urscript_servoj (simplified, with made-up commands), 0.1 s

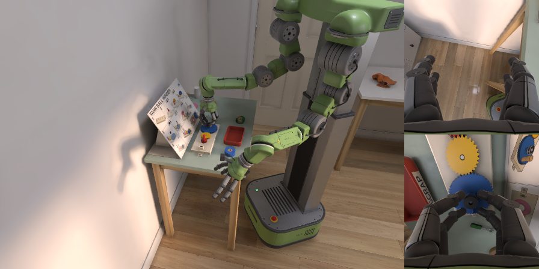R joints 4 -24 75 45 40 -118 75, 471 -228 67, -1 0 -100, 77 -63 0, 20, tips 18 -18 146, 18 18 147, -18 19 147, -18 -19 147. L joints 22 -20 60 64 51 -90 74, 578 288 124, 56 -21 -80, -34 -94 0, 126, tips 18 74 147, 18 -74 147, -18 -74 147, -18 74 147. Torso joints 750. Base. Camera 811 953 902, -20 -78 -60, -96 27 -3
right: servoj([0.0757, -0.4228, 1.3074, 0.7862, 0.6926, -2.0616, 1.3037])
right: rq_move(215)
right: set_thumb([0.018, -0.018, 0.146])
right: set_index([0.018, 0.018, 0.147])
right: set_middle([-0.018, 0.019, 0.147])
right: set_ring([-0.018, -0.019, 0.147])
left: servoj([0.3808, -0.3494, 1.0392, 1.1126, 0.8902, -1.5719, 1.2975])
left: rq_move(0)
left: set_thumb([0.018, 0.074, 0.147])
left: set_index([0.018, -0.074, 0.147])
left: set_middle([-0.018, -0.074, 0.147])
left: set_ring([-0.018, 0.074, 0.147])
set_torso([0.750])
set_base([0.000, 0.000, 0.0000])

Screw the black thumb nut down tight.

right: servoj([0.0778, -0.4044, 1.2578, 0.8374, 0.7140, -2.0960, 0.8456])
right: set_thumb([0.018, -0.018, 0.147])
right: set_index([0.018, 0.019, 0.147])
right: set_ring([-0.018, -0.018, 0.147])
left: set_middle([-0.018, -0.073, 0.147])
